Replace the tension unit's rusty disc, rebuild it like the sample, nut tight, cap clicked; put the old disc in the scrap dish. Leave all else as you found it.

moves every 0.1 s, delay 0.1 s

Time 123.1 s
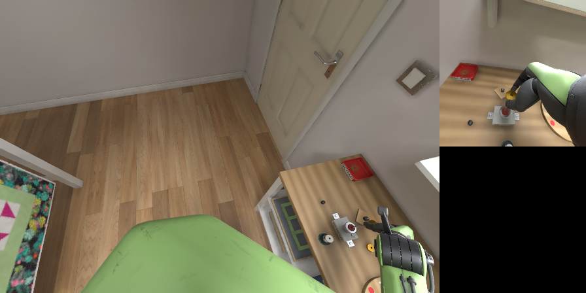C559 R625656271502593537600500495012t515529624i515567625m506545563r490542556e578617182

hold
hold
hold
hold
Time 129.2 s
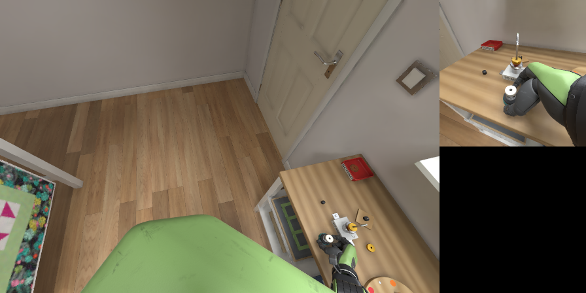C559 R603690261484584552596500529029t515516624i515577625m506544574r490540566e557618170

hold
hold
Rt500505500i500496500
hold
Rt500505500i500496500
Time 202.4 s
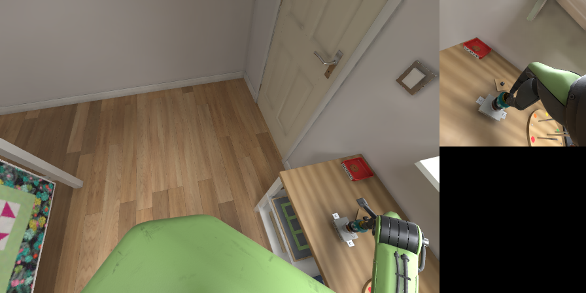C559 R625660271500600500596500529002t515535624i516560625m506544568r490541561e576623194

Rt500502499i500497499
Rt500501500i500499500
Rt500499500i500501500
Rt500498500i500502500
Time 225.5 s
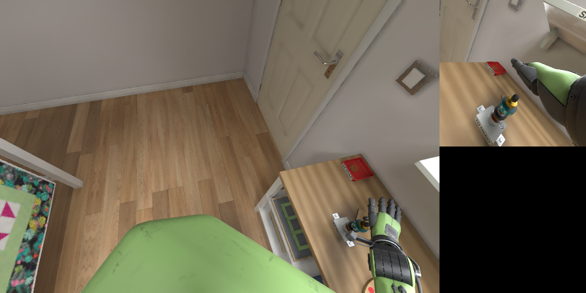C559 R627665275519595524568469567028t556604575i526640601m505653602r482645598e576616178

R501513505504492495500
R501512505505493495500
R501511505505493495500
R501509504504494495500
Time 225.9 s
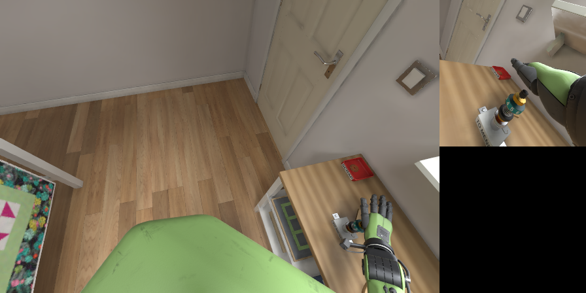C559 R627671277523591533556459572028t556604575i526640601m505653602r482645598e573618179

R500507503504495495500
R500504502503497497500
hold
hold
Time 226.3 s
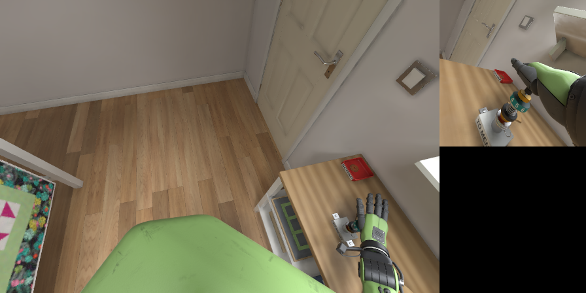C559 R627673279526588539549453573028t556604575i526640601m505653602r482645598e572619180

hold
R500504501
R500508501
R500508501
R500506500
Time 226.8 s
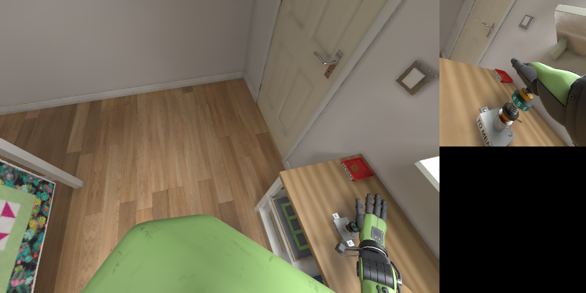C559 R627675279526588539549453573028t556604575i526640601m505653602r482645598e571620181

R500504500
R500503500
R500502500
hold
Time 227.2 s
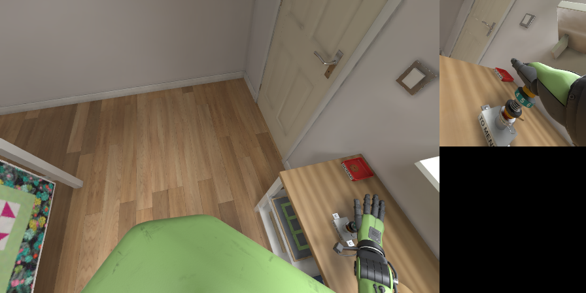C559 R627677279527588539549453573028t556604575i526640601m505653602r482645598e570621182

hold
R500501500
R500502500
R500503500
R500503499
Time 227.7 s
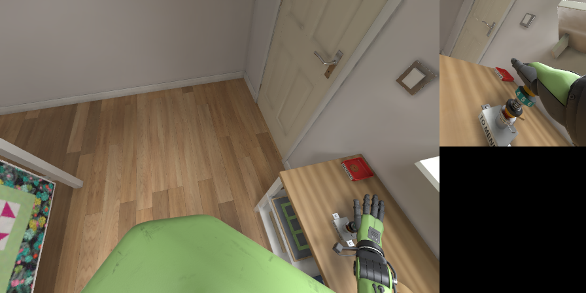C559 R627678279527588539549453573028t556604575i526640601m505653602r482645598e570621182

R500503499
hold
R500503500
hold
hold
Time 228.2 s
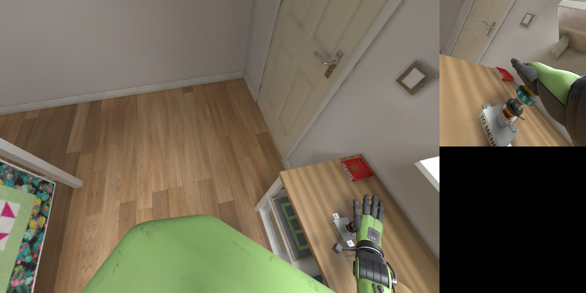C559 R627678279527588539549453573028t556604575i526640601m505653602r482645598e570621182

R500506500
R500510499500501500500
R501510499
hold
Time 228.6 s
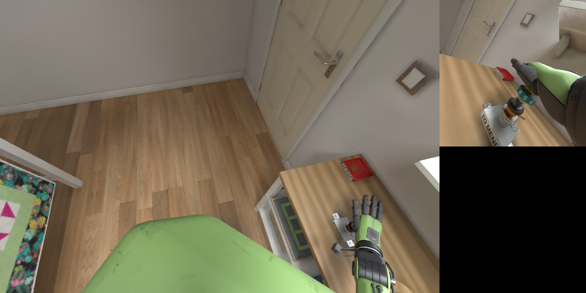C559 R627678279526588539549453573028t556604575i526640601m505653602r482645598e569622183

hold
hold
R504513500
R505516500
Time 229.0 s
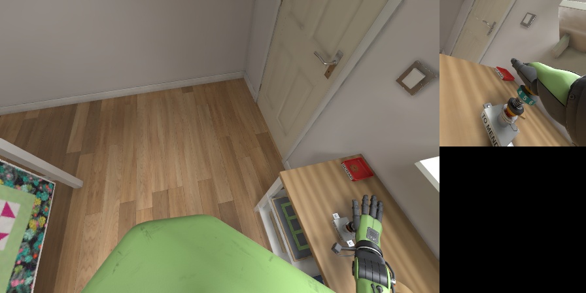C559 R627678279526588539549453573028t556604575i526640601m505653602r482645598e569621182

R506518499
R507520498500502501500
R507520498
hold
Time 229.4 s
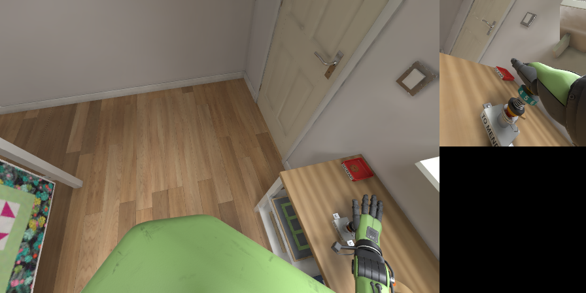C559 R629679280527588538550453573028t556604575i526640601m505653602r482645598e571622184

hold
hold
hold
hold
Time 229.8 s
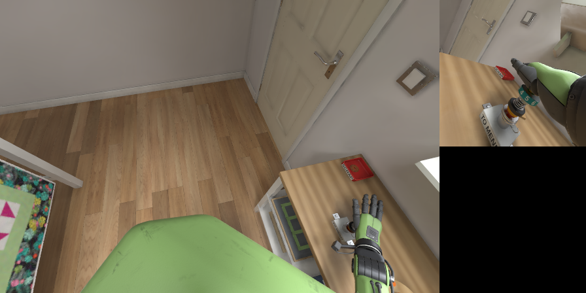C559 R628679279527588538550453573028t556604575i526640601m505653602r482645598e570622184

R503512497
R503507498
R504503501
R505498504
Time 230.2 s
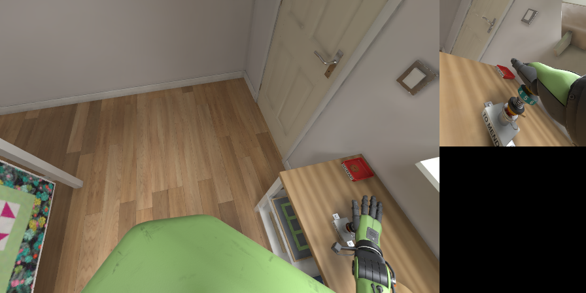C559 R626678277525590536551456574028t556604575i526640601m505653602r482645598e568621181

R506494506503499498500
R506491506
R505488505
R502486503
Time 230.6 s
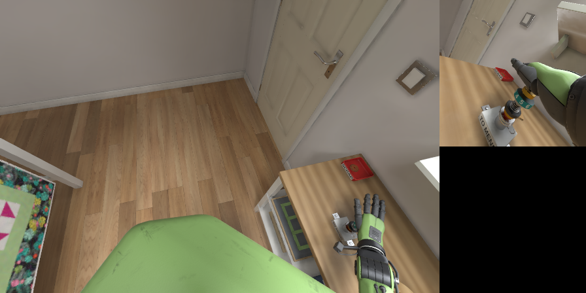C559 R627675279526589538550454573028t556604575i526640601m505653602r482645598e570621181

R500491501
hold
hold
hold
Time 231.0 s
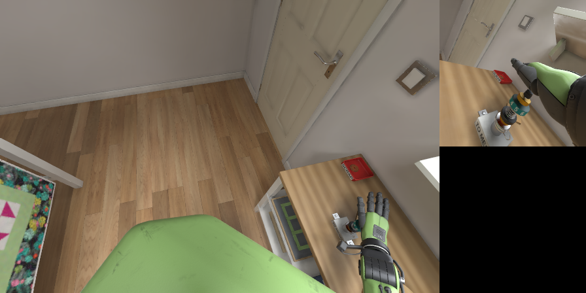C559 R627672280526589538550454573028t556604575i526640601m505653602r482645598e572619180

R500497498498502502500
R499494496496504503500
R499492496495505504500
R499492496494506504500
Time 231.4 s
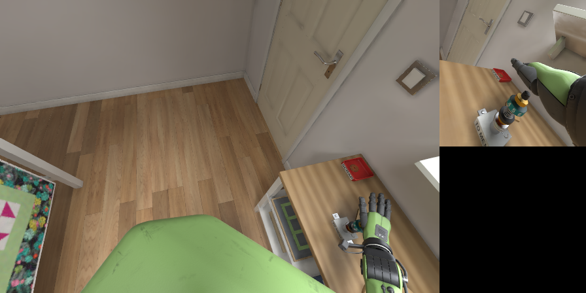C559 R627671278525591534554458573028t556604575i526640601m505653602r482645598e573619180

R499491496494507504500
R500489496495508505500
R500488496495509505500
R500488496495510505500
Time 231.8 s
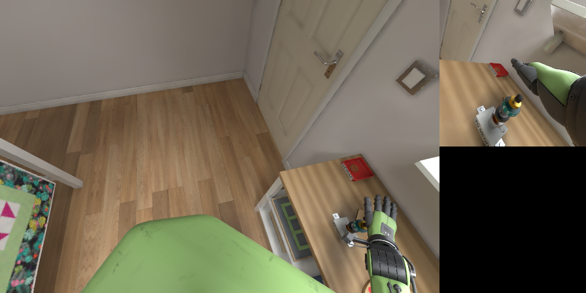C559 R627666276521595523565468569028t556604575i526640601m505653602r482645598e575618179

R500487496495511505500
R499487496495511505500
R499487497495512505500
R499487497496513506500
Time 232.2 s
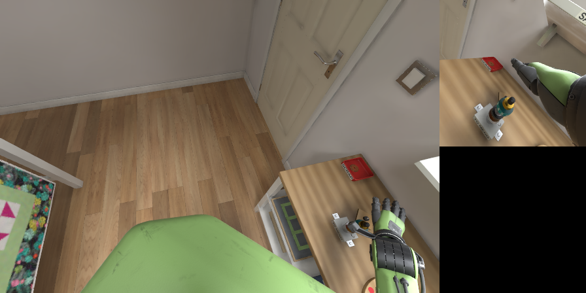C559 R627661274517598513578479559028t556604575i526640601m505653602r482645598e577618181

R499488497496514506500
R499488498496514506500
R499489498497514506500
R499490498497514506500
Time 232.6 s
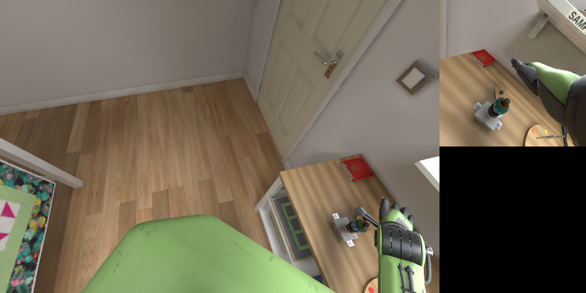C559 R626655272509599505590490542028t556604575i526640601m505653602r482645598e578620188

R499491498497515507500
R498493499498514506500
R499496500499508504500
hold
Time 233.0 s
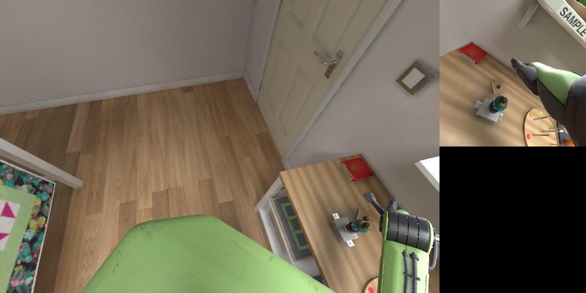C559 R625652271500600501597500522028t556604575i526640601m505653602r482645598e579622196

hold
hold
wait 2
Rt503499501i500501498m500499501
Rt518481511i496493506m499479516r501491508
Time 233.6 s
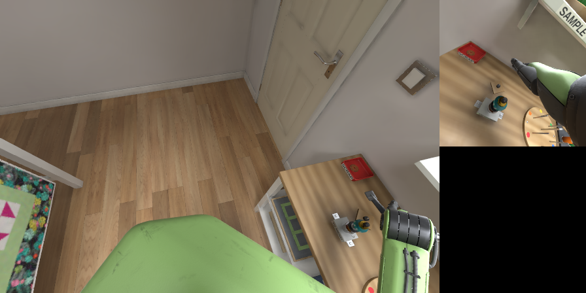C559 R625652271500600500598500522028t556604575i526640601m505653602r482645598e579622197

Rt521453530i492480516m499432522r502454523
Rt500424544i490471519m501399491r506410506
Rt458409540i493474514m502414456r507409467
Rt441425523r505440450
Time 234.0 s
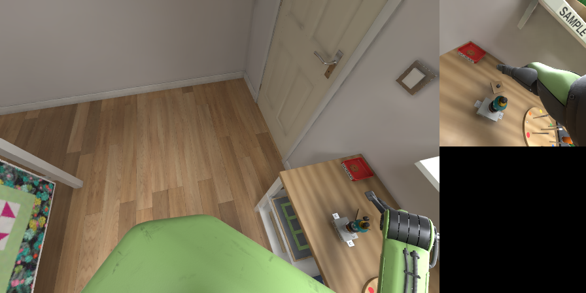C559 R625652271500600500598500522025t577564601i519621617m502588624r485599620e579622197

Rt456454505i499495502m502490473
Rt481479497m500499492r501497487
Rt491493498r500500494
Rt494498499r500501495
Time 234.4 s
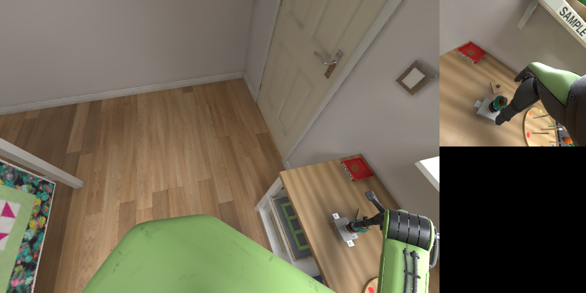C559 R625652271500600500598500522069t521490624i515604624m506544576r490539571e579622197

Rt495510501i500491501
R502499499500501500500t498511501i500489501
R502506499500500500500t500515501i500488501
R500518500500495500500t500512500i500487500
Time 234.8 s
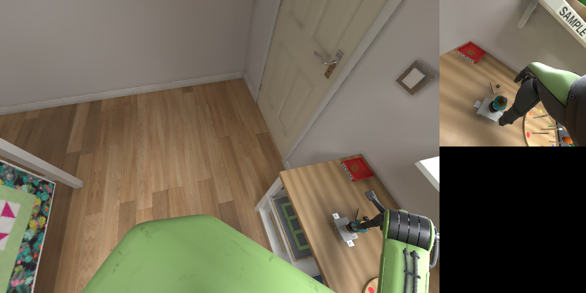C559 R625652271500600500598500521060t515496624i515597625m506544574r490540566e580622197

R498522500500493500500t500512500i500486500
R498516500500495500500t500513500i500487500
R499509500t500513500i500487500
R500504500500499500500t500511500i500488500
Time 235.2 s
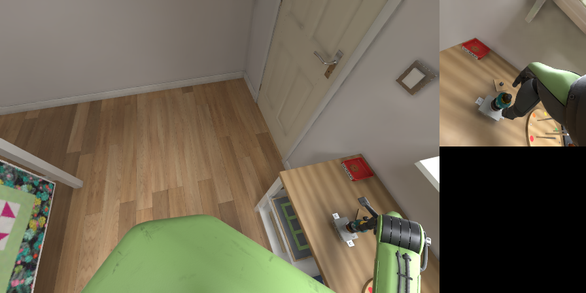C559 R625659271500600500596500528037t515510624i515582625m506544574r490540566e577623195

Rt500509500i500488500
Rt500508500i500496500
Rt500504500i500496500
Rt500503500
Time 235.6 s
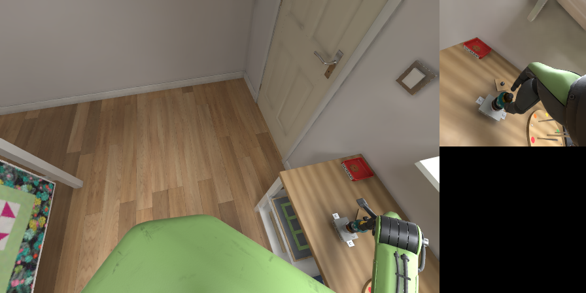C559 R625660271500600500596500529020t515521625i515569625m506544574r490540566e576623194

Rt500504499i500495499
Rt500501500i499500500
Rt500508498i500492498
R500500501t500499500i500501500
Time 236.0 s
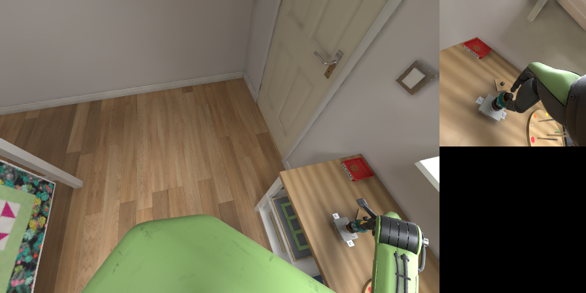C559 R625660271500600500596500529014t515526624i515567625m506544574r490540566e576623194

Rt500503500i500497500
Rt500501501i500499501
Ri500498501
Rt500504500i500497500
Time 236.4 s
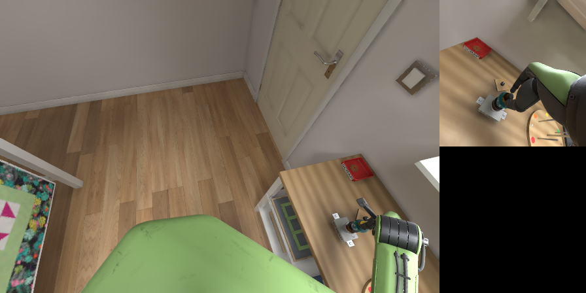C559 R625660271500600500596500529009t515530624i516564625m506544574r490540566e576623194

Rt499504500i500495500
Rt499504500i500495500
Rt499504500i500495500
Rt500501500i500498500
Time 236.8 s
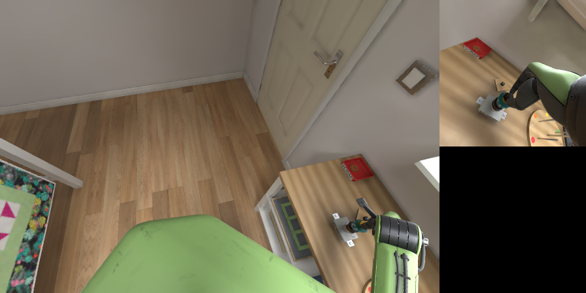C559 R625660271500600500596500529004t515532624i516560626m506544574r490540566e576623195

Rt501504498i501495498m500500499r500500499
Rt501506498i501494498m500500497r500500497
Rt501507498i501493498
Rm500500497r500500497
Rm500500497r500500497
Rm500500497
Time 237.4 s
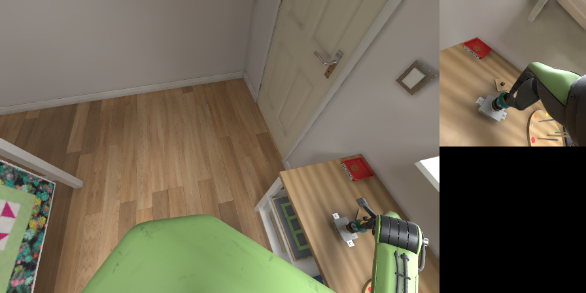C559 R625660271500600500596500529003t515533624i516558626m506544571r490541563e576623195

Rm500500497r500501498
R499499500
R499498500
R500497500500501500500m500500498r500501499
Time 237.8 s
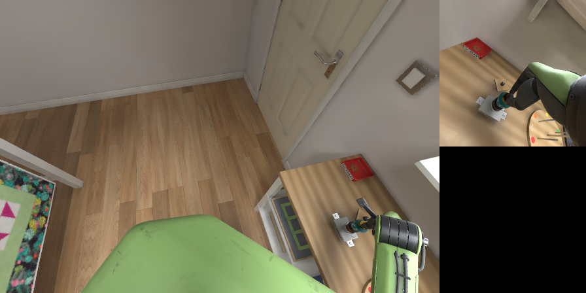C559 R625660271500600500596500529003t515533624i516558626m506544568r490541560e576623194

R500496500
hold
hold
hold
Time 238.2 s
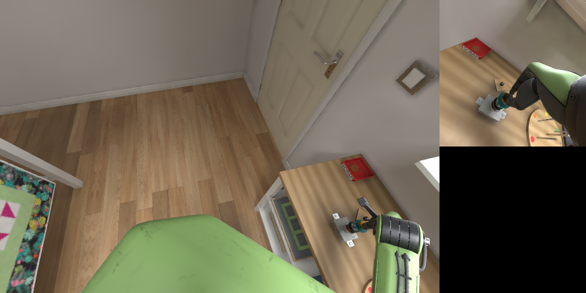C559 R625659271500600500596500528003t515533624i516558626m506544566r490542559e577623194

Rt500504499i501496499
Rt500501500i500499500
Rt500499500i500501500
Rt500498500i499502500
Rt500496500i499504500
Rt500495500i499507500m500500501r500500501
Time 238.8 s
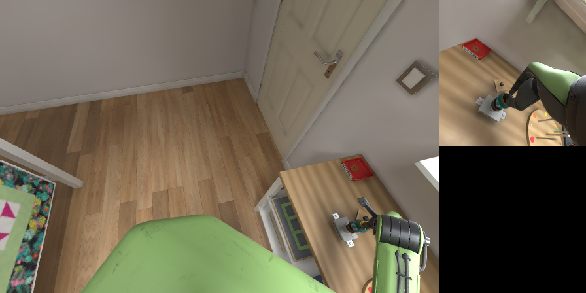C559 R625659271500600500596500528005t515532625i516560626m506544566r490542559e577623195

Rt500487500i499514500m500499503r500499503
Rt500490500m500499504r500499505
Rm500499504
Rm500499503r500499504
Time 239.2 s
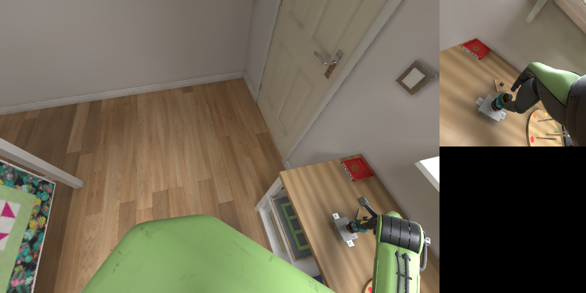C559 R625659271500600500596500528021t515521625i515571626m506543569r490541562e577623195

Rm500500502
Rm500500502
hold
Rm500501502
R500498500500501500500
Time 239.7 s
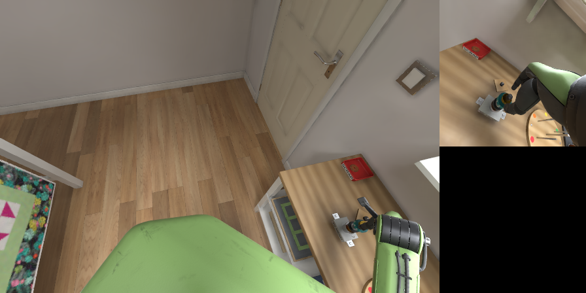C559 R625659271500600500596500528024t515519625i514575626m506543573r490540566e577623195

R500491500500503500500
R497482500500504500500
R490476498
R481473494
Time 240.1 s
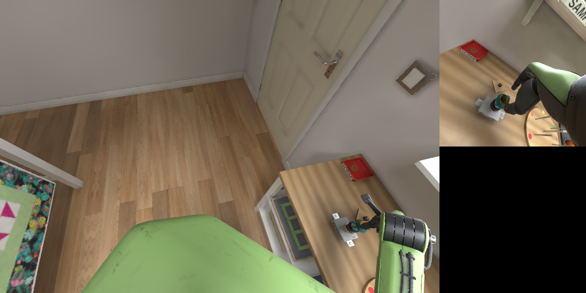C559 R624654271500600500597500524025t515519625i515575626m506544574r490540566e578622195

R473475491500499500500
R471479491500497500500
R477486493500496500500
R486492496499497500500
